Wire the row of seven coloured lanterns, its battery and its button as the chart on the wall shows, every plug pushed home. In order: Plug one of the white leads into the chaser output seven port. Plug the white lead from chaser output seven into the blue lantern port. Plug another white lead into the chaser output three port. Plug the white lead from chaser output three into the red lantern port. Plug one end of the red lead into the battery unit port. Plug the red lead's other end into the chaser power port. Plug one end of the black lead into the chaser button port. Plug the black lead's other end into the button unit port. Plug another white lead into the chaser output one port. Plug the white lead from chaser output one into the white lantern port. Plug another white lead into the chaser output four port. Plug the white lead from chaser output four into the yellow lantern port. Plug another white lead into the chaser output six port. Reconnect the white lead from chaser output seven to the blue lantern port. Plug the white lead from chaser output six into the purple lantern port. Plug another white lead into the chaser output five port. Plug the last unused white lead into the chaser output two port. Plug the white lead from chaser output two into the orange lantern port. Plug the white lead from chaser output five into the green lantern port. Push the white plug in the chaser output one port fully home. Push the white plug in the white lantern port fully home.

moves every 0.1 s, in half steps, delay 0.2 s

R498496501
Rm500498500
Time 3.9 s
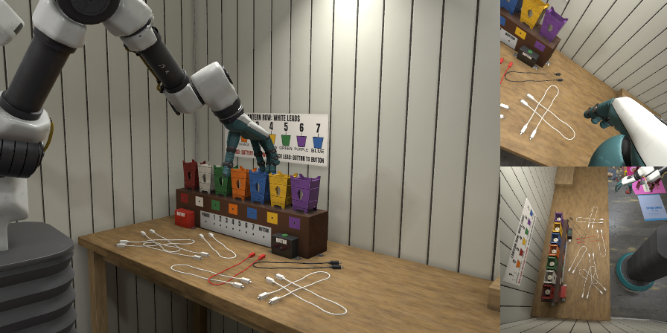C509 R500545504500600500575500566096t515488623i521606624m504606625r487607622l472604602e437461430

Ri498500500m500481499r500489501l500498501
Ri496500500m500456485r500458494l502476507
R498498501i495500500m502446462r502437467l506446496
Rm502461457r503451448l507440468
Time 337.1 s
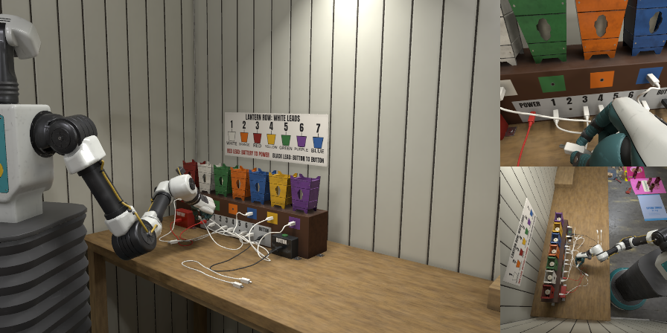C509 R455614659479580557595502532000t518536625i516557626m506545562r490543556l478542551e416603552

R524498509499558496500
R525498507499558496500
R526498503500556494500
R527500500498556491500
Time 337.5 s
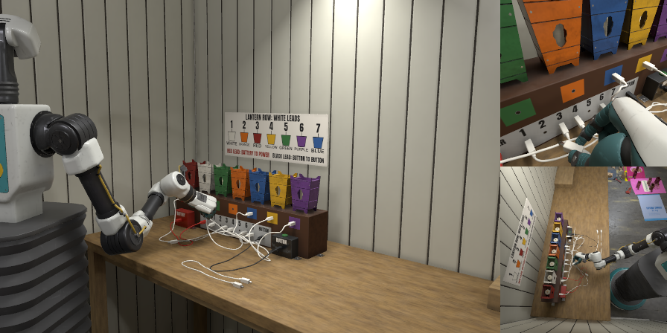C509 R462613662507580560599500490000t519536625i517557626m506545562r490543556l478542551e405604565

R530502496498556491500
R535502494500556492500
R541508489503550490500t501519493i502482493
R545520488502538492500t500511496i500489496
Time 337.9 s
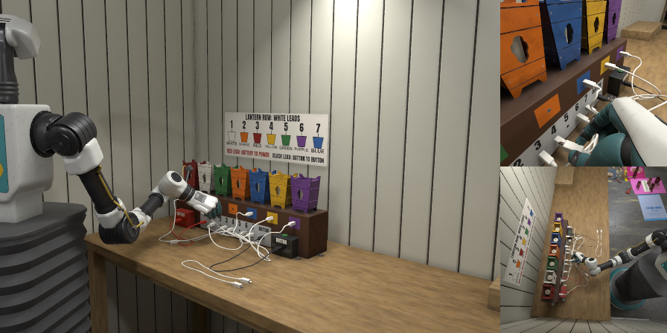C509 R471614661535579551586494450000t519536625i517557626m506545562r490543556l478542551e402600578

R542528491499524496500
R533530495
R521530498501502498500t500512496
R511530497
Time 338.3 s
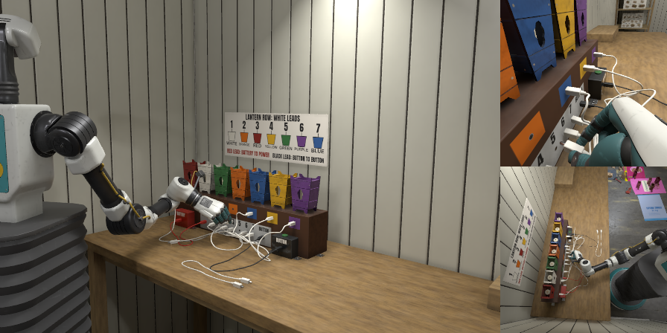C509 R481620659548577543574491434000t519536624i516558626m506545562r490543556l478542551e406596583

R506526495
R504520495
R501516496
R501512496
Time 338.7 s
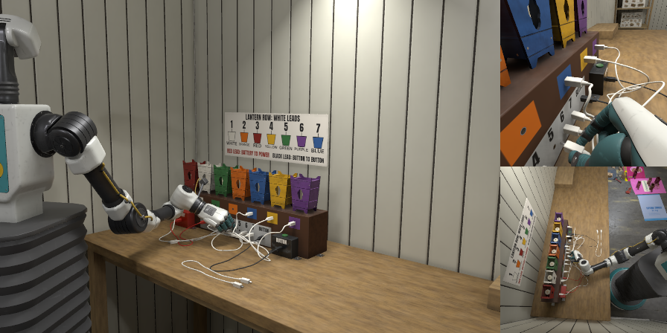C509 R483627659548576543574491434000t518536624i516558626m506545562r490543556l478542551e406596583

R501508498
hold
hold
Rt499512497
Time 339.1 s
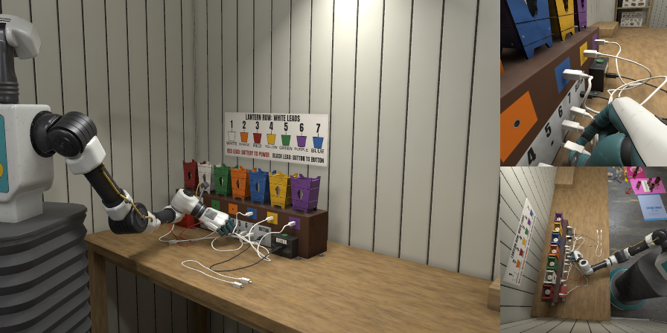C509 R484629659548576543574491434000t518536624i516558626m506545562r490543556l478542551e407596583

R497496497
hold
hold
hold
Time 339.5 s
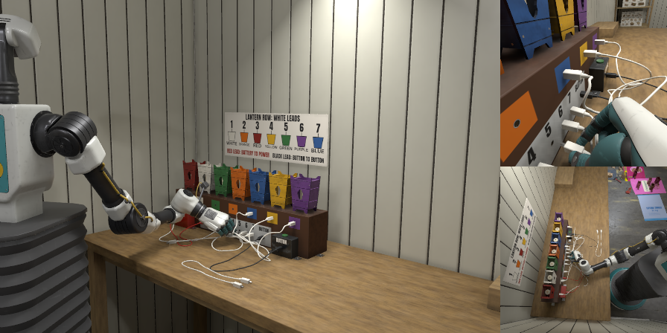C509 R483629659548576543574491434001t518536625i516558626m506545562r490543556l478542551e407596583

hold
R499494498
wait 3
R500494500500494500500t498512496i502488496
R503494503500488500500
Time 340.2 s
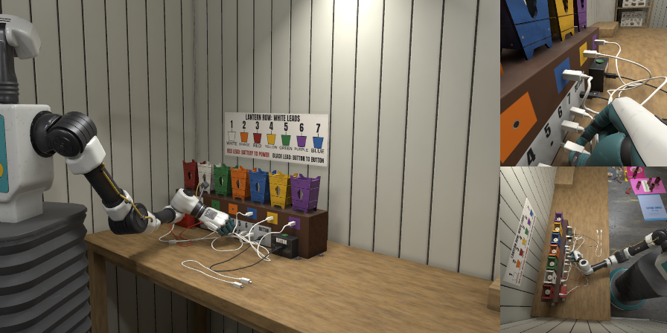C509 R484629658548576543574491434001t518536625i516558626m506545562r490543556l478542551e407596583

R505494504502486501500
R503494505502488501500
R503496505500492500500t500514495i502487495
R505496506
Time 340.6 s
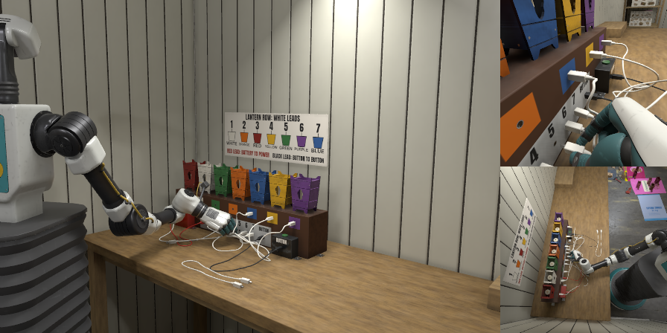C509 R485629659544576547580491440001t516536625i516558626m506545562r490543556l478542551e408597580

R505496506500500500500
R503496505
R503496505
R502496507t501516494i503484494
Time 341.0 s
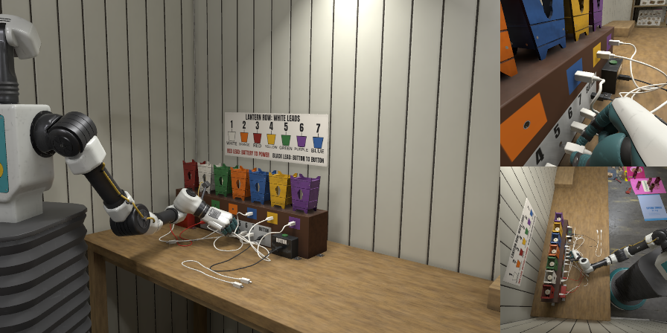C509 R486629661543577548581491442000t515536625i516558626m506545562r490543556l478542551e409596581

R502496507t501518493i503481493
Rt502521492i504479492
Rt503523491i505476490
Rt503525490i504474488
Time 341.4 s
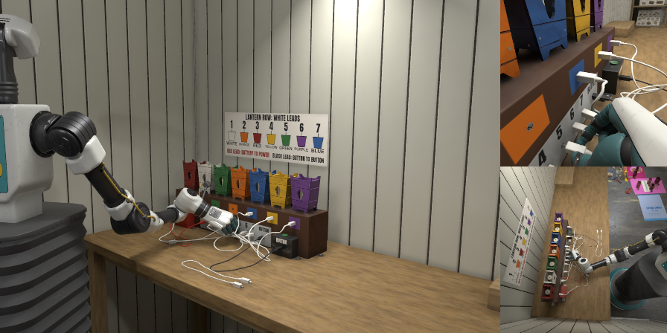C509 R486628661543577548581491441000t515537624i516558626m506545562r490543556l478542551e409595582

Rt504525489i502472487
hold
hold
hold
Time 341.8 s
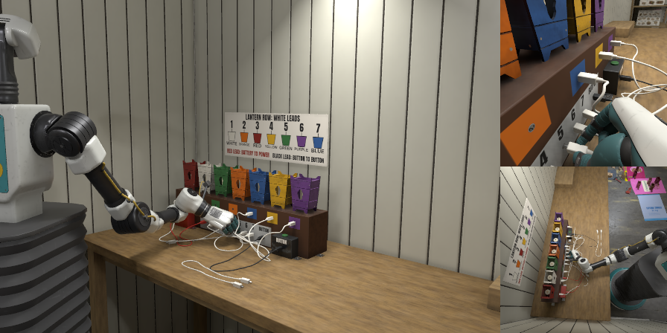C509 R486628662543577548581491441000t513538624i516558626m506545562r490543556l478542551e409595582

R494498498
R492498493t504521492i503476490
R487500488t503519493i502478491
R486498485t503514495i502483494
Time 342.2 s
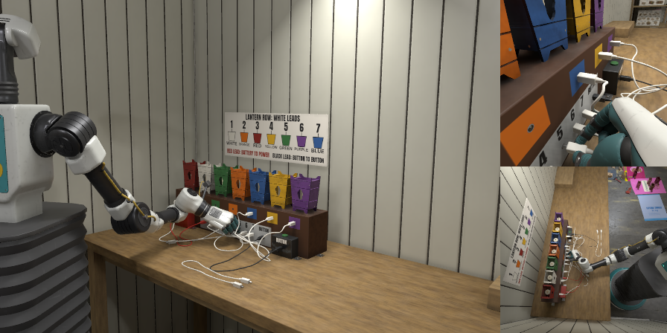C509 R486628661543576548581491441000t514538624i517559626m506545562r490543556l478542551e409596581

R489496488t503509497i501489496
Rt503507498i498491497m500500501r500500501
Rt503507498i500491497m500500502l500500501
Ri501492497r500500502
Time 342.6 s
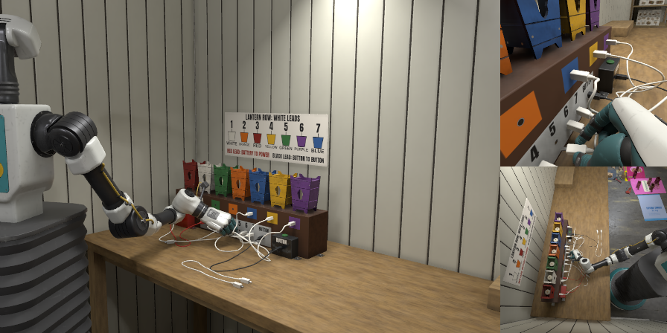C509 R484629659543576548581491442000t513537624i517558626m506545562r490543556l478542551e408598579

Rm500499502r500499502l501499502
R498496501500508500500i501492498
R497496503502518499500t502507499m500500502
R495494503502522499500
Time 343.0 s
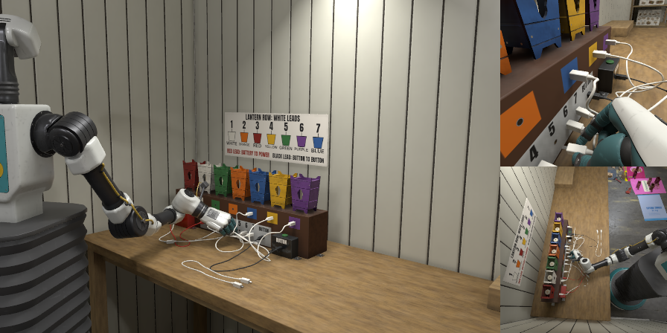C509 R484629659543577548580491441000t513536624i516559626m506544565r490542558l479541553e408597580

R495496503502522499500m500500501r500500501
R497496503502520499500
R498496501501516498500l500500501
R498494501501510498500
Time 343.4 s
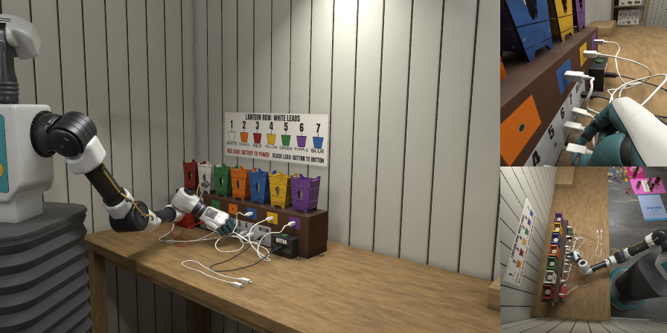C509 R484629660551575542570492429000t513536625i516559626m506544566r490542559l479541553e407593587

R496496499
hold
hold
hold
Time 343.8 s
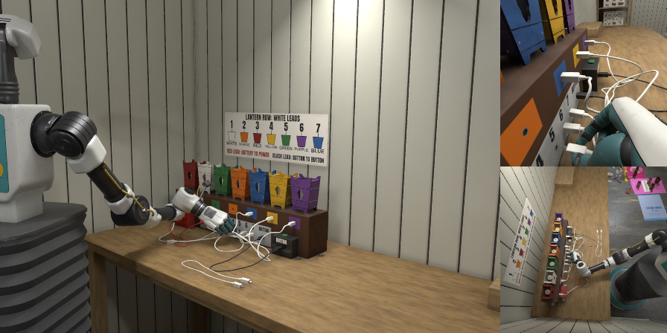C509 R484628660554575539565492425000t513536625i516559626m507544566r490542560l478541554e406591589

R499496498497494503500
R499494498491490508500
R499494498494492507500
hold
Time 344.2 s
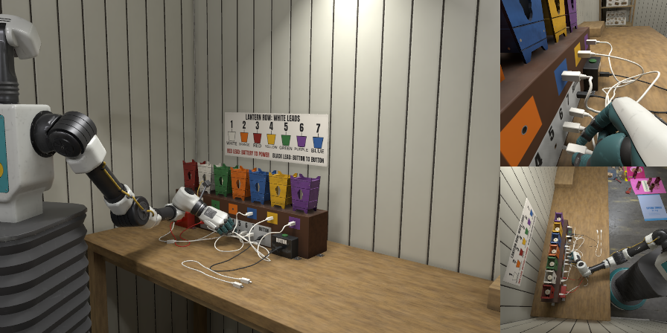C509 R484629660550578538568491428000t513536625i516559626m507544566r490542560l478541554e407592588

hold
hold
R501494502498498499500
R505494506
R507494506
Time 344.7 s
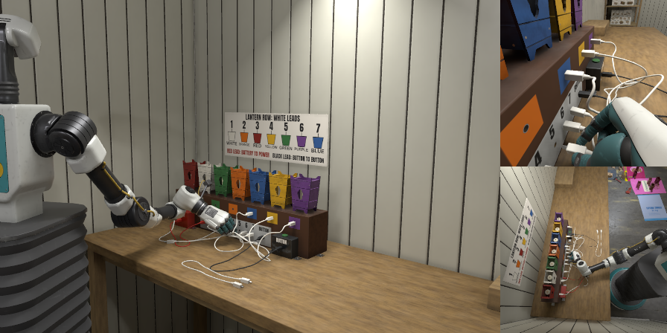C509 R484629660548579538570491429000t513536625i516559626m507544566r490542560l478541554e407592588

R505496506
R505494506
R503494503
hold
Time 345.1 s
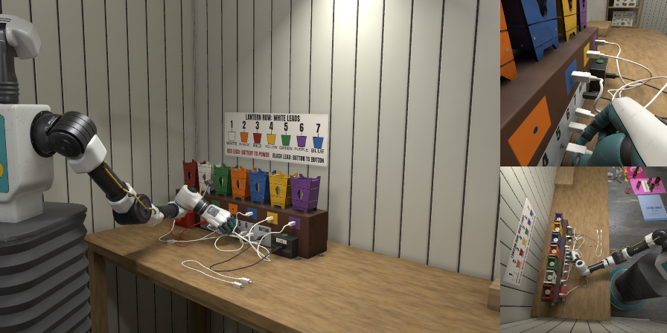C509 R486628662548579538570491429000t514536625i516559626m507544566r490542560l478541554e408590591

R500496500t502509497i501491497
Rt502510497i502489497r500500499l500500499
Rt503511497m500500499
Rt503514496i503485495m500500498r500501498l500501498
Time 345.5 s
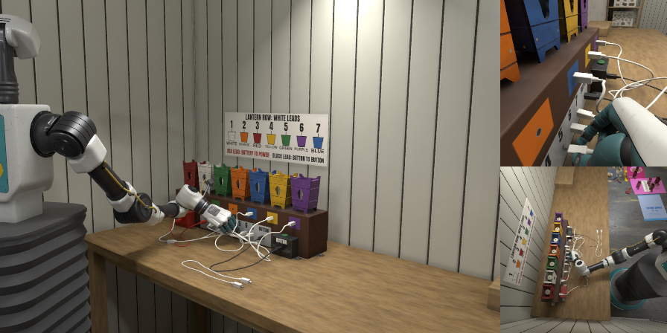C509 R486628662548579538570491429000t513536625i516558626m507544566r490542559l478541554e408589591

R501498504t504521492i504478491
R502498507t505528488i505471486
Rm500501499r500500499
Rm500501498l500500499
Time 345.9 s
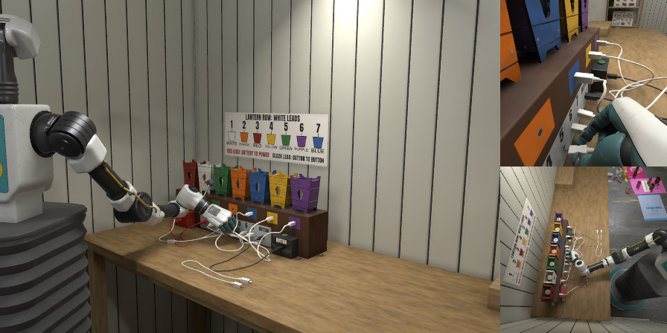C509 R486628663548579538570491429000t512537624i516558626m507544565r490543558l478542552e408589592

Ri505472487r499501499
hold
hold
hold
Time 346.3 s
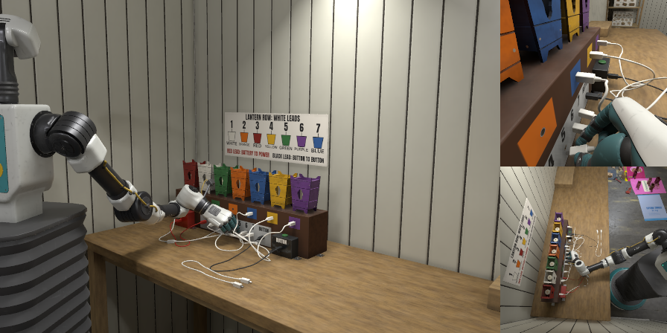C509 R487628663548579538570491429000t510538624i517557626m507545563r490543556l478542551e408588592

R495496496
R492496491t507523491i504476489r500500499
R487496486t507518493i503480492
R484496483t506511497i502488496
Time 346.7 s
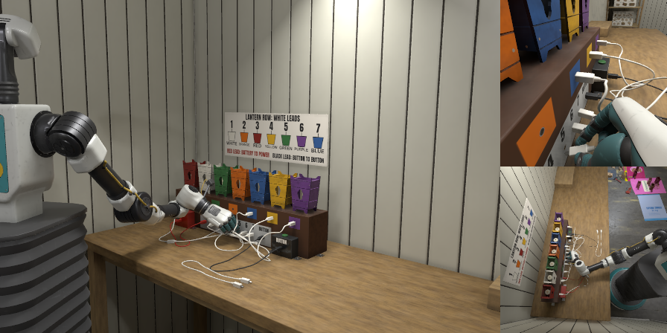C509 R486628662548579538570491429000t510538624i516557626m507545563r489543556l478542551e408589591

R489496488t505509498i500490497
R495496494t504508498m500500501r500500501l501500501
Ri500490497m500499502
Rr500499502l501499502
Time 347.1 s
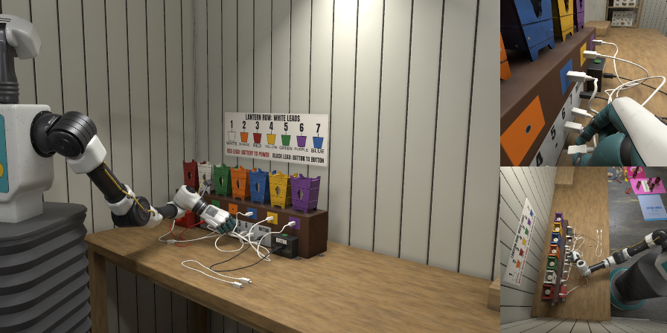C509 R484628660548579538570491429000t513536625i516558626m507545563r490543556l478542551e407592588

Rt502509498i501491497m500500502
R497496497509502492500r500499501
R495498496518502482500m500500501
R493502496523504480500r500500501
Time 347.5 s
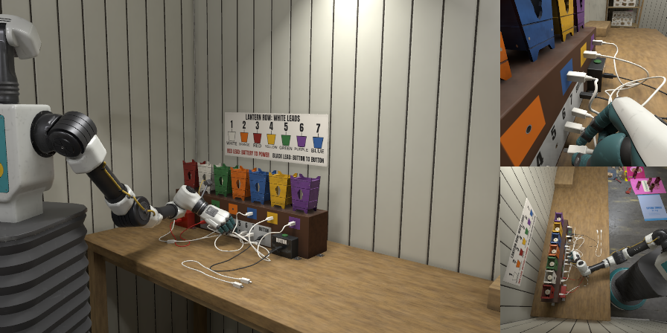C509 R485628660550577540570491429001t513536625i516558626m507545565r490542558l479541553e407592588

R493502496523504480500
R495502496520504483500
R494500498515502486500
R496498499509502492500
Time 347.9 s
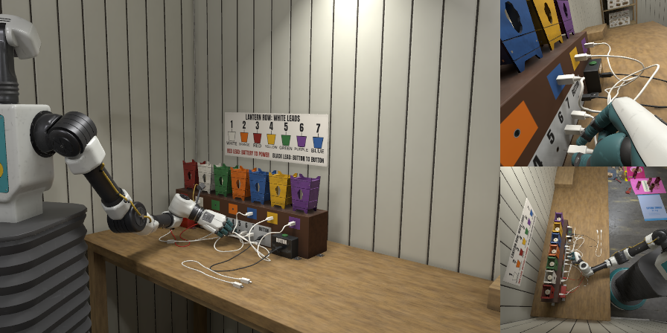C509 R484628660562561549566493425000t513536625i516558626m507544566r490542559l479541553e405596584

hold
hold
hold
hold
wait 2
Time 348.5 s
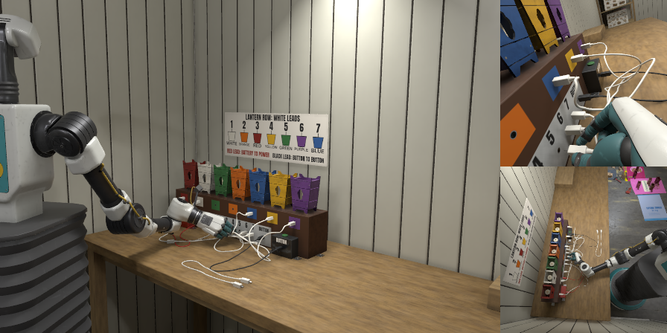C509 R484629660564558551565493425000t513536625i516558626m507544566r490542559l479541553e404596583

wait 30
R500496500501496498500
R502494501501492498500
R504494499502492499500
R504494501502492499500
R500496500501494498500
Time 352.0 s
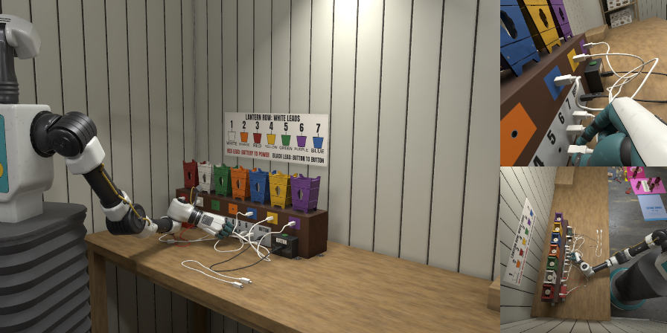C509 R485628661563557553568493427000t513536625i516558626m507544566r490542559l479541553e405597582

hold
hold
hold
hold
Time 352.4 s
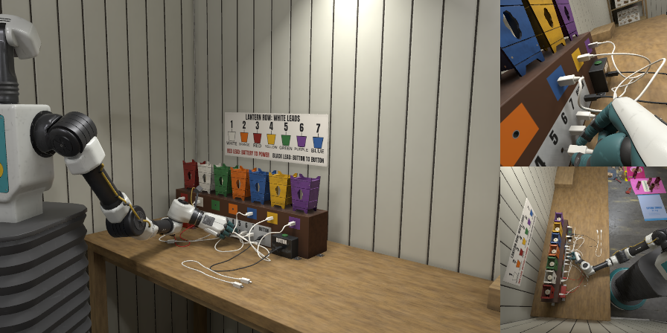C509 R485628661561556555570493429000t513536625i516558626m507544566r490542559l479541553e405597580

hold
R499496502
R503496503
R503496505
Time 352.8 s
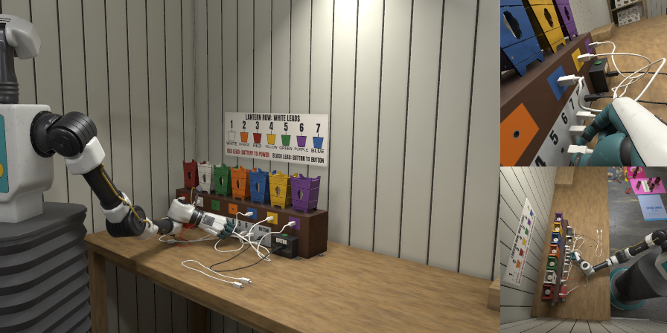C509 R485628661561556555570493429000t513536625i516558626m507544566r490542559l479541553e405597581

R503498505
hold
Rt503511497i502489497
Rt503512496i502488496m500500499r500500499
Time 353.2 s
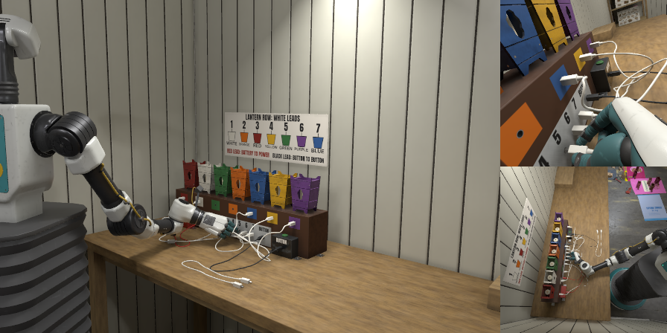C509 R486628662561556555570493429000t513536625i516558626m507544566r490542559l479541553e406596582

Rt502513496i502487496m500500498r500501498l500501499
Rt502514495i502486495
Rt503515495i503485495r500501498l500501498
Rm500501499
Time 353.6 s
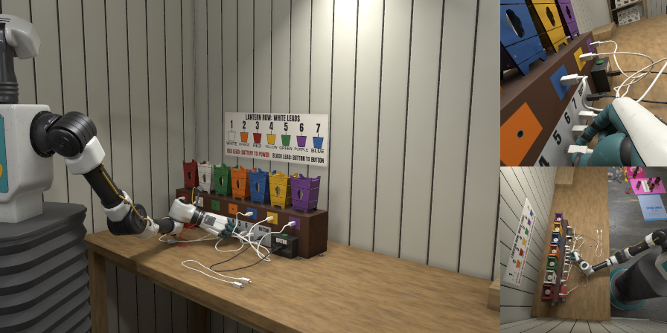C509 R486628662561556555570493429000t513537625i516557626m507544564r490543558l478541552e406596582

R501496502500502500500t504521492i504478491
R502496507t504528488i504472487
R502494509498502499500i505472487
hold
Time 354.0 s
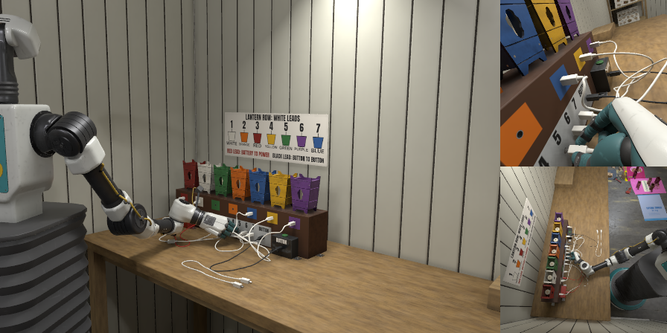C509 R486628662562556555570493429000t513537625i516557626m507545563r490543556l478542551e406596583

hold
R500498506
R502498509
R504498514
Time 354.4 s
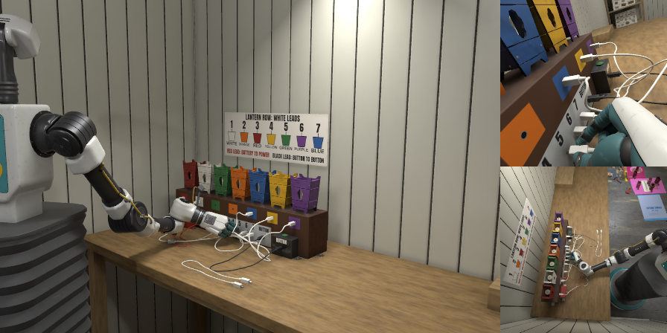C509 R487628663563557554569492428000t512538624i516557626m507545563r490543556l478542551e406595584

R507500519
R508498521
R508498521
R508500523
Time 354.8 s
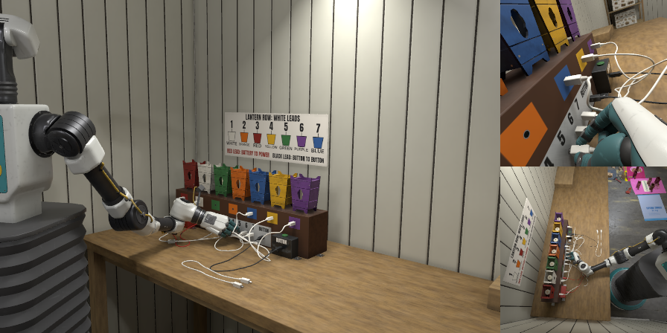C509 R487628663563557553569492428000t509538624i516558626m507545563r490543556l478542551e407593587

R505500518
R504498514502498501500
R504500514
hold
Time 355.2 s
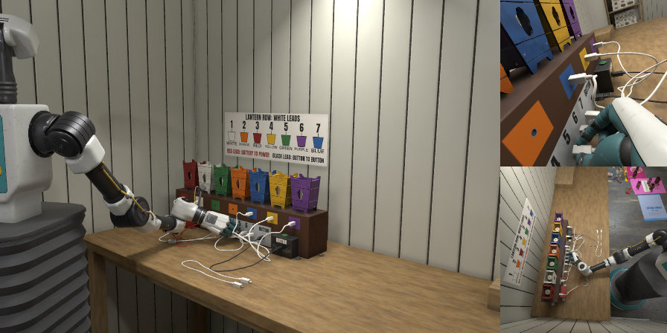C509 R488628665563557553568492428000t508539624i516558626m507545563r490543556l478542551e407592588

hold
R501498504500498500500t509518493i504479491m500499502r500499501l500499501
R497498495500500500500t508502499i501495497m500500504r500498506l501499503
R499496496t506491500i499506499m499500507r500498508l501498507
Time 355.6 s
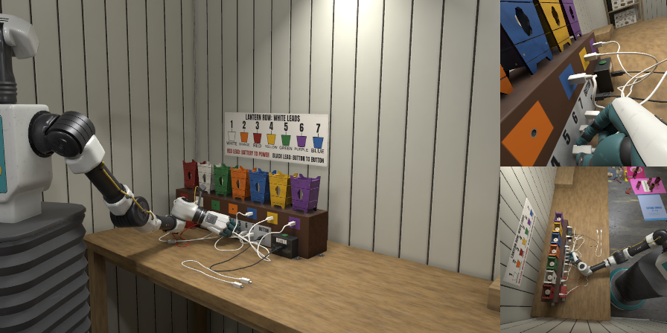C509 R488628665563557553568492427000t508539624i516558627m507545563r490543556l478542551e407592587

Rt505490500i497508499r500499507l500499504
R499496502t504491500i498508499m500500505r500499506
R499494504t501493500i498504500r500500504l500500502
R490486497t501494501r500500503
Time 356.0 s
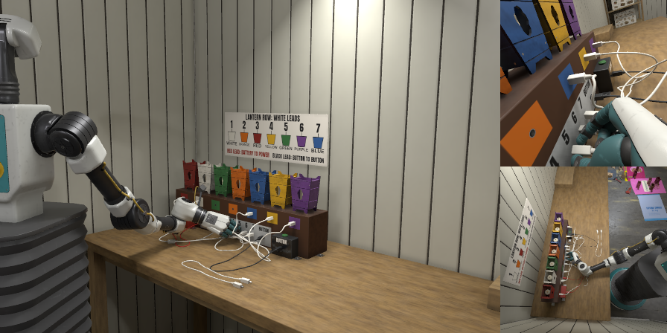C509 R488628665563557553568492427009t515531624i517564625m506545570r490541564l478540556e407593587

R483476487i499499500m500499501
R475466480t500499501i500499500r500500499l501500502
R469452478498500501500t499502500m500499501
R461440476494502505500t499503500r500500498
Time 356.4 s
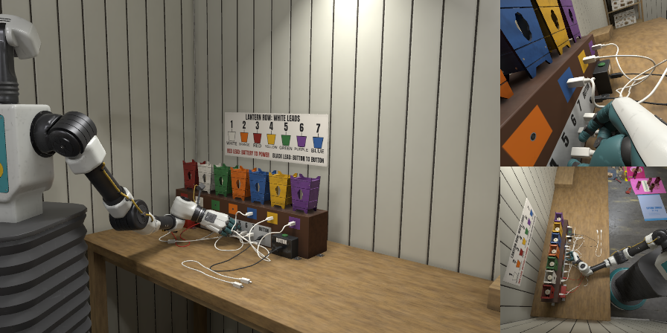C509 R486625663563557553568492427015t516525624i515566625m506544573r490540568l478540558e405596583

R457434477493504508500m500500501
R453434474492506512500
R451436467490506512500
R446450451491504510500
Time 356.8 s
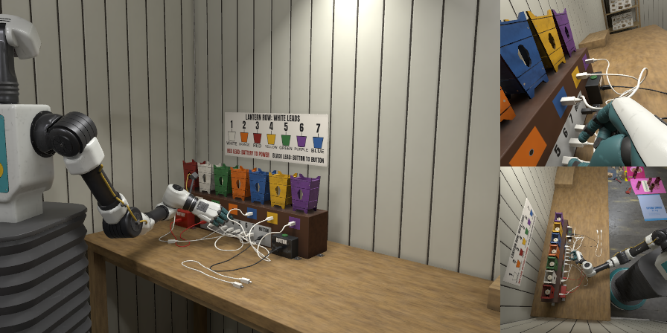C509 R477613658561562550568493427012t515528625i515566625m507544574r490540566l479540560e401599580

R442462435493504510500
R442470427493504508500
R445472430494504507500
R451476440494504507500
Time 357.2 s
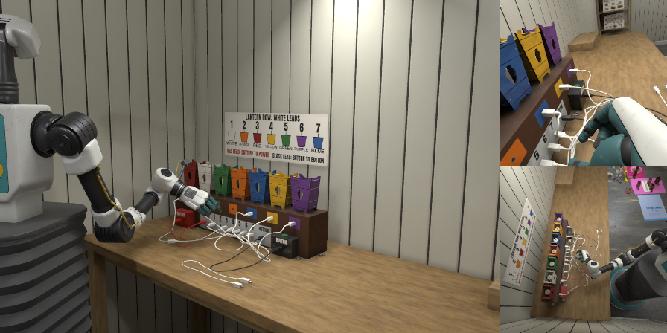C509 R466603646556570544566494425012t515528625i515566625m507544574r490540566l479540560e395603574

R462482453494504507500
R478490475
R492494491
hold
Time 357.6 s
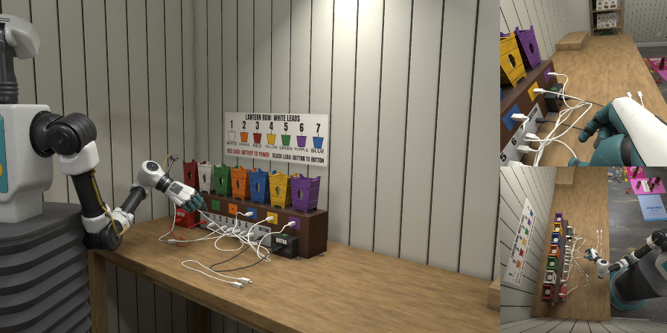C509 R456600634554574540565495424012t515528625i515566625m507544574r490540566l479540560e389605570

hold
hold
hold
B499498502
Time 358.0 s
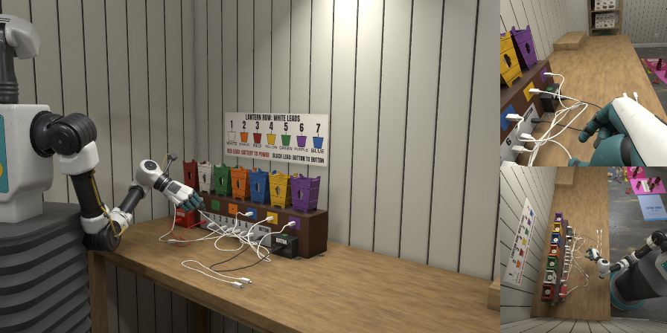C509 R456599634554574540565494424012t515528625i515566625m507544574r490540566l479540560e389605570

B497494508
B494487516
R501498496 B490480524
B487474531
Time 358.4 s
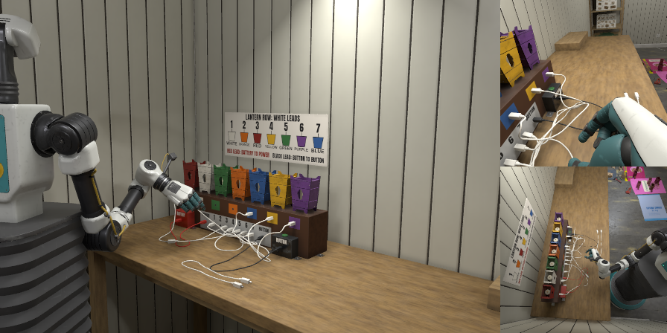C509 R456599635553574541566494425012t515528625i515566625m507544574r490540566l479540560e391605569

B486470537
B484466542
B482462545
B482461547
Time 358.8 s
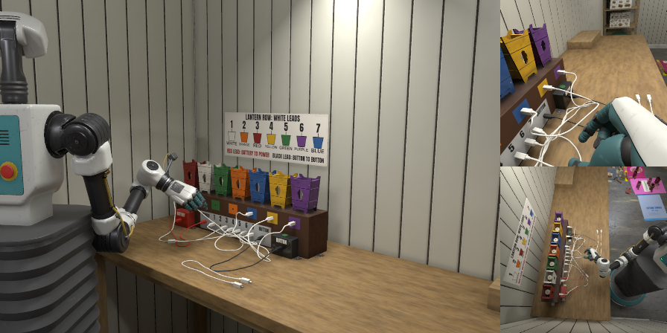C509 R458599639548574547574494433012t515528625i515566625m507544574r490540566l479540560e400605566

B482461547
B483462546
B484465543
B485469538
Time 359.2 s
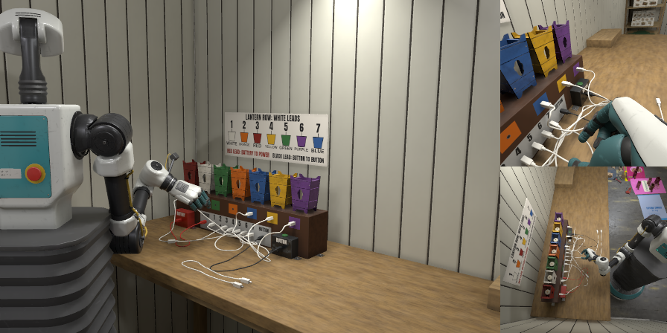C509 R459599644541574553583494444012t515528625i515566625m507544574r490540566l479540560e412605564

B487473532
B490479525
B493486518
B496493510
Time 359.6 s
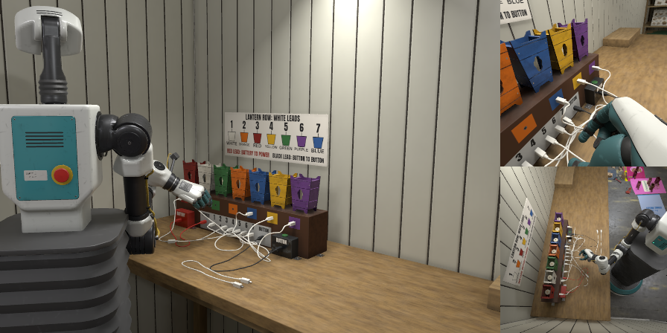C509 R460599648535574557588494453012t515528625i515566625m507544574r490540566l479540560e420605564

hold
hold
hold
hold
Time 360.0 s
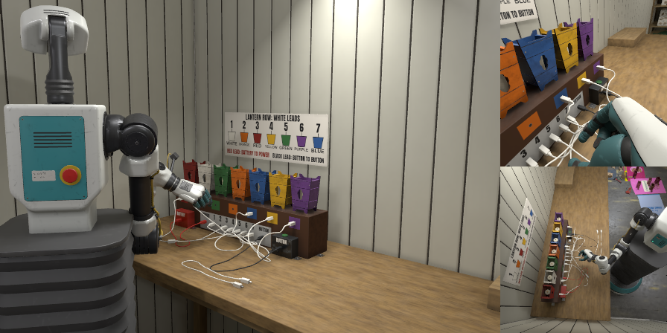C509 R459599648534574558589494455012t515528625i515566625m507544574r490540566l479540560e421605564

hold
hold
hold
hold
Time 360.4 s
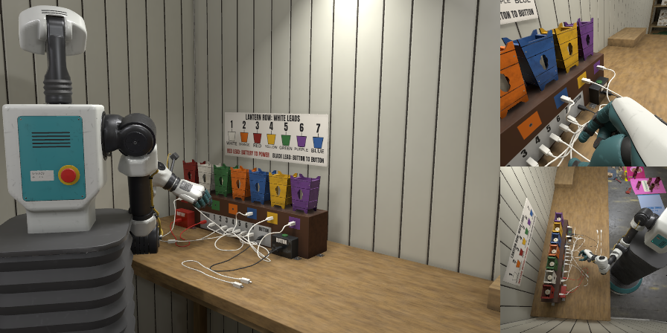C509 R459600649534574558589494455012t515528625i515566625m507544574r490540566l479540560e422605564

R499496475489490503500
R501496448478480504500
R504496428470472504500
R510500417464466502500
